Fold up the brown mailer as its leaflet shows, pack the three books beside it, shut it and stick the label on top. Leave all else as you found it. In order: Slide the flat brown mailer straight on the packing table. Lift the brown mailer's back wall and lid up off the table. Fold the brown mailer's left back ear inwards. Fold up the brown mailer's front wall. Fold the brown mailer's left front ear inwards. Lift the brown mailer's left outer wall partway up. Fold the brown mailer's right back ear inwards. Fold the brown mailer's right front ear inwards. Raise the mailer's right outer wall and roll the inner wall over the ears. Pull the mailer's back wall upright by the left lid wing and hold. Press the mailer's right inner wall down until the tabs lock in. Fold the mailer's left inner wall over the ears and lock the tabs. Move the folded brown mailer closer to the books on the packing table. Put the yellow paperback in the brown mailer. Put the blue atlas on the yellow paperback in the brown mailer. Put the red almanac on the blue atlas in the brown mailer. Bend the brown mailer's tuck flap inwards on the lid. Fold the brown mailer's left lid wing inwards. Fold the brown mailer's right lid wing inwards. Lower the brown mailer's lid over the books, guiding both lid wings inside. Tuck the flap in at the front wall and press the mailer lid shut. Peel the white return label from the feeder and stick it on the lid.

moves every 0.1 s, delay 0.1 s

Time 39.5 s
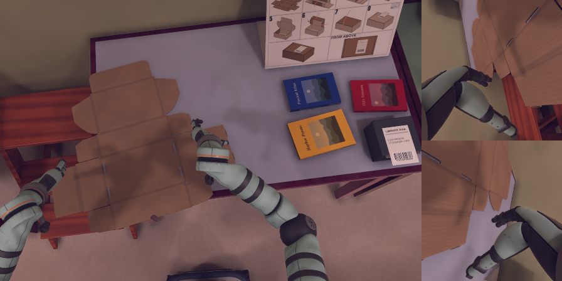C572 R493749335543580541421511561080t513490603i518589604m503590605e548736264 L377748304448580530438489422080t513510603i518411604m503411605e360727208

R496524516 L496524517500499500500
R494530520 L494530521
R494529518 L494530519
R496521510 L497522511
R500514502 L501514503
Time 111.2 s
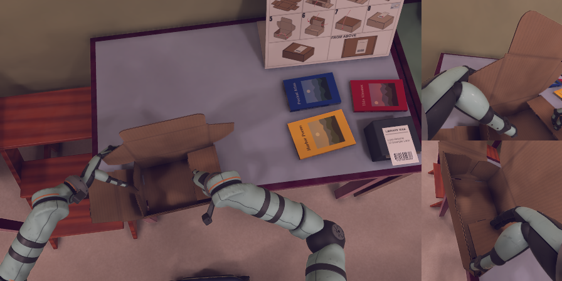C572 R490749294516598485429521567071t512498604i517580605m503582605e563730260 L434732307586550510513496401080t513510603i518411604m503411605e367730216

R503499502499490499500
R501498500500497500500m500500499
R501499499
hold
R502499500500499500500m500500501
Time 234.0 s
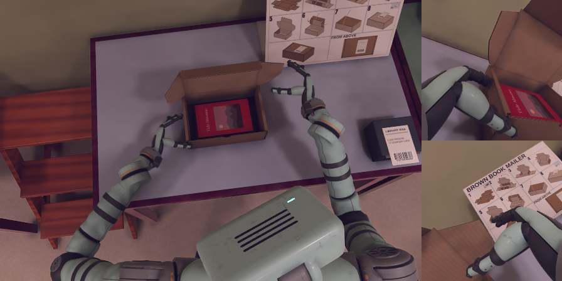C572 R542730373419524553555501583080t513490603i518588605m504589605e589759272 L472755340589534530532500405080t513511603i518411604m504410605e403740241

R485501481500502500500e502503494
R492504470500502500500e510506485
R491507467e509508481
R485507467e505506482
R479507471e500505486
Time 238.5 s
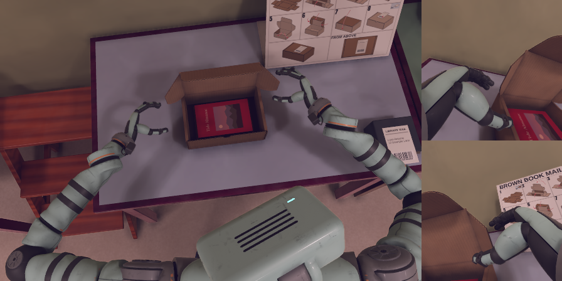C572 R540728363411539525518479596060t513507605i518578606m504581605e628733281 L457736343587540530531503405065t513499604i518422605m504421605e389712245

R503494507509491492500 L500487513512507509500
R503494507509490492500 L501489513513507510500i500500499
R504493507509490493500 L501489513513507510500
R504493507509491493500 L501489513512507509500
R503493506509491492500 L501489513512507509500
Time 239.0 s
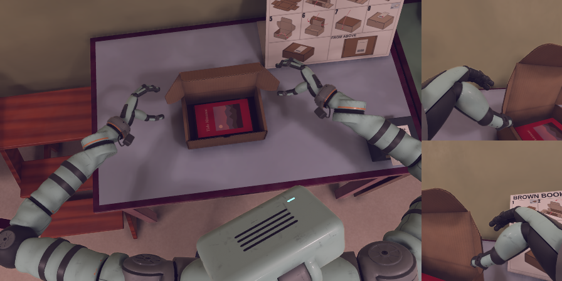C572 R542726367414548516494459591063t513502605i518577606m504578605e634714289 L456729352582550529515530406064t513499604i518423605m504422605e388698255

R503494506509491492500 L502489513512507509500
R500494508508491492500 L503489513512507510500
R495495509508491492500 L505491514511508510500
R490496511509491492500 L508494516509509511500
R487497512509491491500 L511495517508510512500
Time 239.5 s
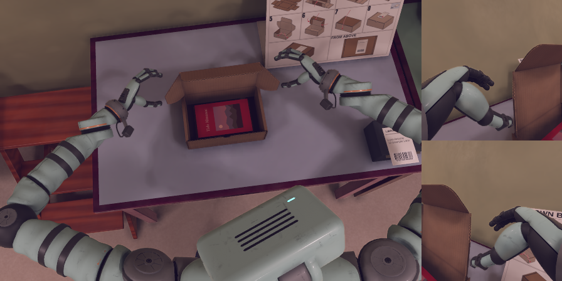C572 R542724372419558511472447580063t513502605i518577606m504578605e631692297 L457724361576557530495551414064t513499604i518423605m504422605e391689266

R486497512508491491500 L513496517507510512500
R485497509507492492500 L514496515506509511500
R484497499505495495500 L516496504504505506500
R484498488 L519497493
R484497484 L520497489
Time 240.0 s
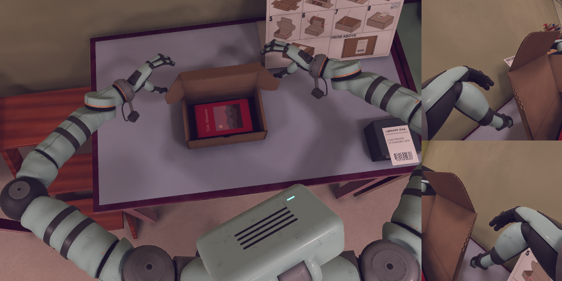C572 R535723378427568508454442567063t513502605i518577606m504578605e621684306 L462723369569568525471558424064t513499604i518423605m504422605e397685277

R484498486 L520497491
R482499489 L521499494
R482499492 L520500496500500500500
R489499494t502500500 L513499498
R496499497 Lt502499501
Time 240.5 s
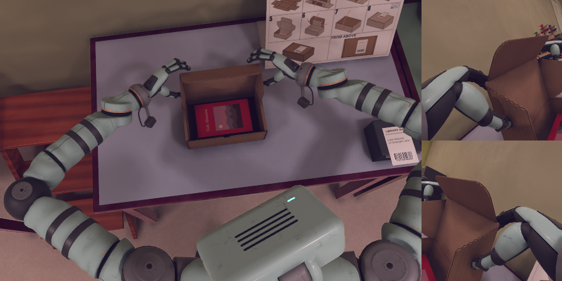C572 R524723371427568508453442566064t511500605i518577606m504578605e620687306 L474723365569568526471558424065t511500604i518423605m504422605e398688278

hold
Rt503501500
Rt504502500 Lt503498501
R501501495500498502500 L501501495500502499500
R501506485499492505500 L502506485501508496500t503497500
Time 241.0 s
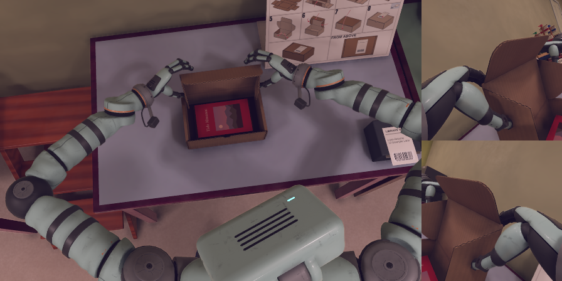C572 R523723371427568508453442566065t511500604i518577606m504578605e620688306 L475723365569568525471558424065t512500605i518423605m504422605e398688279

R502511477500488506500t504502500 L503511477502511494500
R502514475501489504500 L503514475503511496500
R501516477502489501500 L504516477503511499500
R500517479503488498500 L506517480502512503500
R499516482503487495500 L507516483501512506500t502500500i500501501
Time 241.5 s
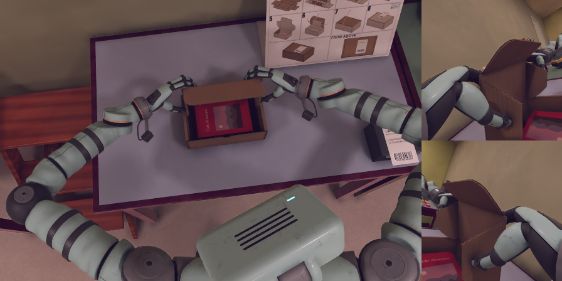C572 R524729361423563496446438558064t514501604i518578605m504578605e621692305 L476729355576563516462562431063t513498605i518422605m504422605e396693276

R498515485503487491500 L506514486501513509500
R497513488504488489500 L506513489501513512500
R496512490505489488500t501501500i500497500 L507512491501511513500t501499500
R496511491505490486500t500502501 L506511493501509514500
R497510492505492485500i500497500 L506510494501508516500t500499500i501503500
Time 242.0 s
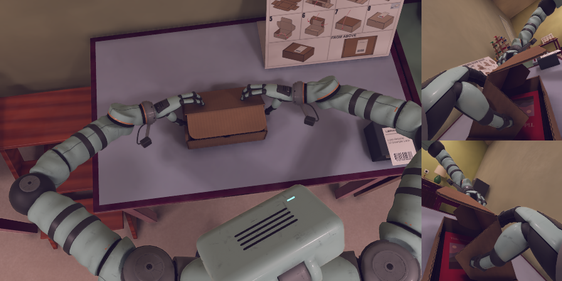C572 R523739353437576483425445537065t514501604i518579605m504578605e616686309 L480739347565576500436555446065t514499604i517421605m504422605e399688281

R497509493505494485500i500497500 L505509494501506517500
R497509494505494484500t500503500 L505509494501506517500t500498501
R497507495504495486500t500504500 L505507495501505514500t500497501
R498503497503498492500i500499501
L501499499500501502500
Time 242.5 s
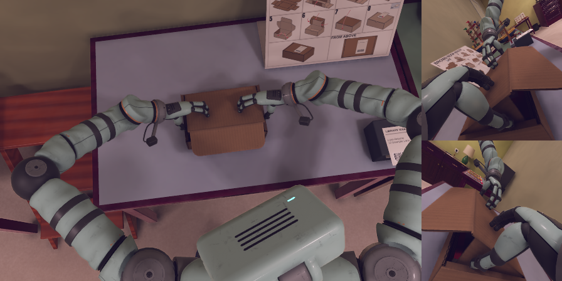C572 R522745350460590484409464522065t513499604i518576605m504578605e606675312 L481745344542591495418536455065t513500604i518423605m504422605e405678287

Rt500505501i500500501 L501498499500500501500
Lt500497500
L500499499t500499500i500501500
R499497499499501502500t500503501i501503500m500502500 L499497500500499497500
R500493501497503509500 L498492502499497490500i499500500
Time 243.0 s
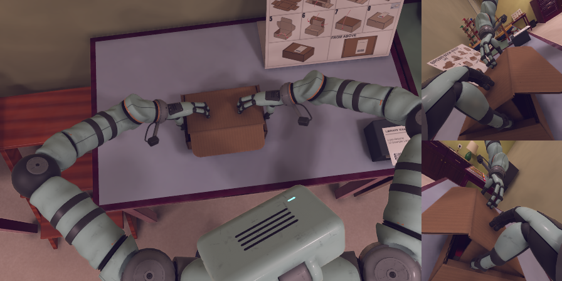C572 R523746349464592485408468521065t513500605i517577606m504578605e606674312 L481746344538592495416532456064t513500605i518424605m504422605e405677288

R502489503495505514500i501503499 L497489503499495485500t500501500i500498500m500499500
R503488504494507516500i500501499 L496488503499494483500i500496500
R503487504494507516500t501504500 L495487504499493483500i500497500
R504486506495508516500 L495486505498492484500
R505485509495509515500 L495485507499494488500
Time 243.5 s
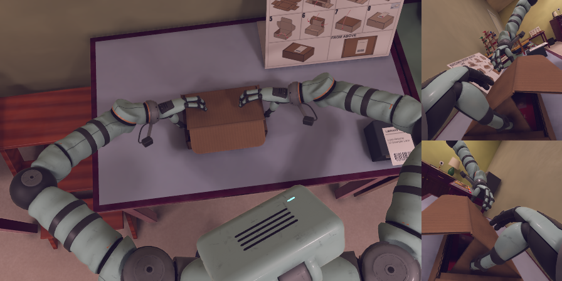C572 R523741351443580482419451532068t512499605i518579605m504580605e614683310 L480740346561579497431551448068t513502604i518421605m504421605e400686282

R507483512496512512500 L497487508500498497500
R509482514498514508500 L499489508501502506500
R510483513499515503500 L500490508501505512500
R509485509498515498500 L501491508501506516500
R506486503498515493500t499499500 L500491509502507517500
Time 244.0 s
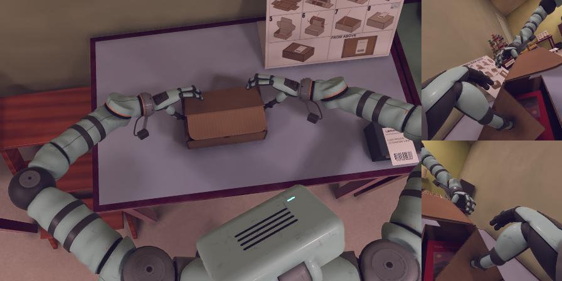C572 R527732358428569492438441551065t513501605i518580605m504580605e622688305 L478734351561579498432551447068t513501605i518421605m504421605e401683283

R504486499498514491500t499497500 L500492510503507516500
R503486498497513490500 L500494514505508514500
R503485498497513489500 L500497519508509512500
R502481497497513489500 L500501524511510509500
R501476496497513489500 L501503527513511507500
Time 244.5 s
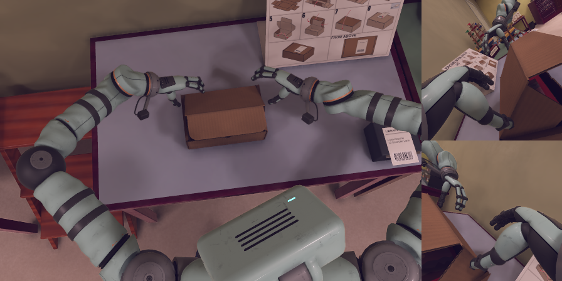C572 R529725359440580507446453570068t513499605i518580605m504580605e625677301 L477732359536593498413533462067t513501605i518421605m504421605e410674292

R500472495497513489500 L501505527513510507500
R499469495498514489500 L505510524512509506500
R498469495498514489500 L515520519510508505500
R491474494497513489500 L520529513508506504500
R475482493497512489500 L519531507506504503500
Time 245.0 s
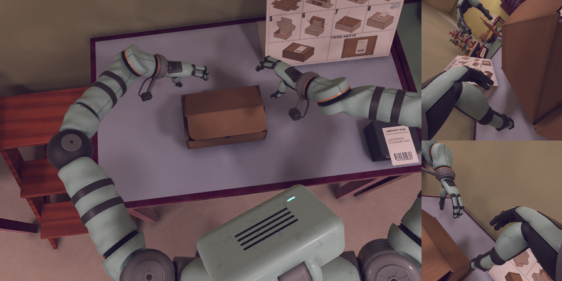C572 R530711358460590515458467585068t513499605i518580605m504580605e619655298 L480738373526596512405527487067t513501605i518421605m504421605e422680302

R460489492497512490500e444472511 L514531502
R452493491498512490500e434475510 L510529499
R450495491498512490500e429480506 L507523498
R450494491498512490500 L504511498
R458495491498510492500
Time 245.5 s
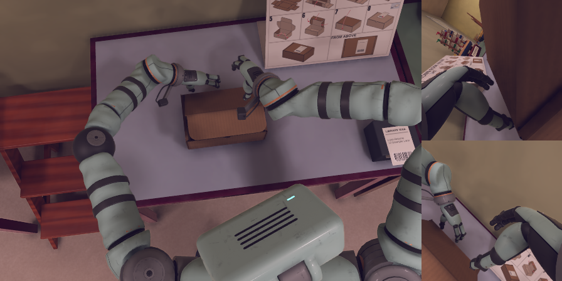C572 R510706355482597517474479594068t513499605i518580605m504580605e589639301 L487755376524596516404526491067t513501605i518421605m504421605e429691307

R478497494499505496500
hold
hold
hold
hold
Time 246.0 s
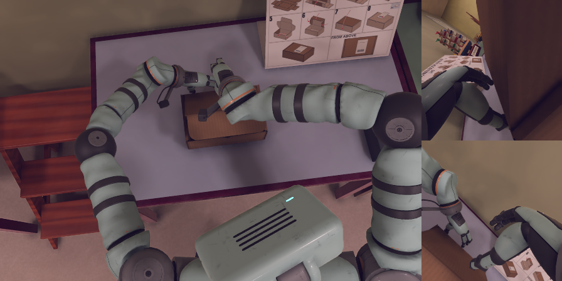C572 R499705352492598516482483597068t513499605i518580605m504580605e572637300 L488756376524596516404526491067t513501605i518421605m504421605e429692307

hold
R500499498 L500498498
hold
L501498498
R501498499
hold
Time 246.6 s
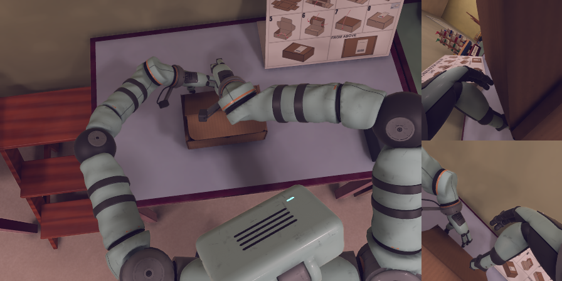C572 R498705352492598516481483597068t513499605i518580605m504580605e572637300 L487756376524596516404526491067t513501605i518421605m504421605e429691307

R501499498
R502507493 L503499497
R503516486 L506500495
R503521481 L505500496
R503522480
R503522481
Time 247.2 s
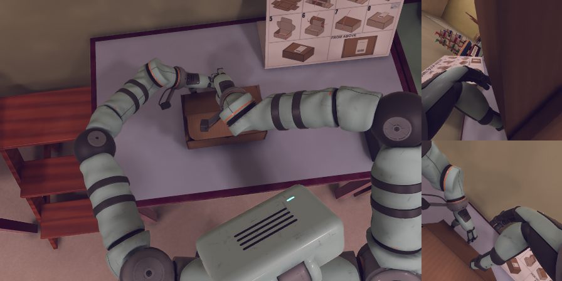C572 R499711347491598516481483597068t513499605i518580605m504580605e571637300 L489757375524596516404526491067t513501605i518421605m504421605e429691307

R503522482
R503523484500501500500
R503524486501501500500e489509505
R502525493504500501500e487514507
R501525501506500501500 L501498498
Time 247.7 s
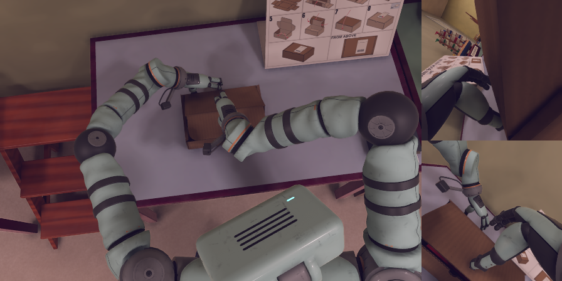C572 R500725339492598517482482597068t513499605i518580605m504580605e567640302 L489757375524596516404526491067t513501605i518421605m504421605e429691307

R500523510505500501500
R499521518505500501500
R499518521
R498515521500500500500t500504500
R499509515t500506500
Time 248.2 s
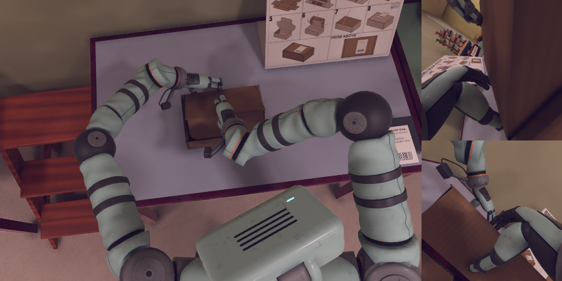C572 R499738345490596525483474595072t513495604i518580605m504580605e563651308 L489756375524596516404526491067t513501605i517421605m504421605e429691307

hold
R501500500t500506501
Rt500505501
hold
hold
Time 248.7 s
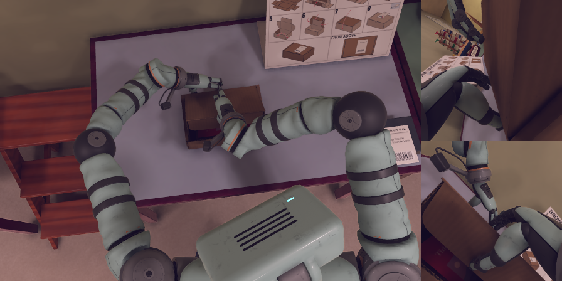C572 R499740349490597524483475595069t513498604i518580605m504580605e563655309 L489756375524596516404526491067t513501605i517421605m504421605e429691307

Rt500506501 L502499499i501499500
L503499499
Rt499506501
Li501500500
hold
hold
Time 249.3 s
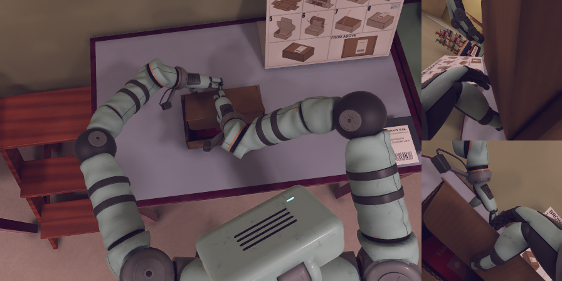C572 R499741349490597524483475595068t513499605i518580605m504580605e563655309 L489757375524596516404526491068t513501605i518420605m504421605e429692307

R501506498497500500500
R501512496493500499500
R501511494494500499500e497504501 L501499499
R501508492
R501505494498499500500i499497501m500497501
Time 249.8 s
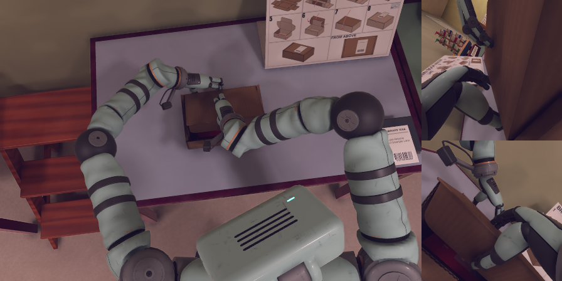C572 R499744347491598518482481597071t512499605i518582604m503583605e562656310 L489757375524596516404526491067t513501605i518420605m504421605e429692307

Rm500494501
Ri500495502
Rt500505500i500493501m501496501
Rt500506501m500497501
R500501497496500499500t500502500i500498500m500499500
R499501497494500499500t500499500i500501500m500501500
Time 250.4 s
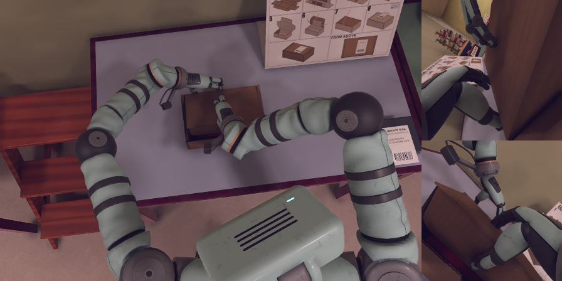C572 R499745347491598518482481596071t512499605i517582605m503584605e562656310 L489757375524596516404526491067t513501605i518420605m504421605e429692307

R500502496492500499500t500499500i500502500m500501500
R501503495490499498500t500499500i500502500m500501500 Li500500499
R501503495488499498500t500500501i500502500m500501500
R501503495488499498500t500497500i500502500m501504500 Li500499500
R501504495487499498500t500495499i501503500m501504500
